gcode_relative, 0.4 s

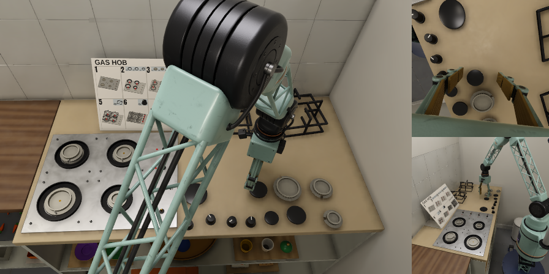R 589 -419 77, 0 2 -100, 92 -38 -1, 107. Camera 30 -201 1005, 61 -4 -79, -3 -100 3

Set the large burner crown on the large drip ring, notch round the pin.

G91 G1 X-17.9 Y-99.8 Z-8.4 A-0.1 B-0.2 C-10.2 S106.7
